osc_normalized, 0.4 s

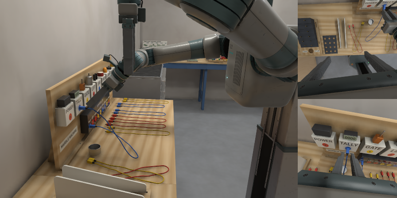R 716 -50 243, 70 -8 -71, -10 -99 0, 24. L 531 229 456, 0 0 -100, 0 -100 0, 128. Base. Camera 492 925 583, -2 -95 -31, -100 2 1

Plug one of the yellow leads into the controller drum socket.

[-0.436, 0.047, 0.002, 0.000, 0.000, 0.000, 0.63, 0.000, 0.000, 0.000, 0.000, 0.000, 0.000, -1.00, 0.000, 0.000, 0.000]
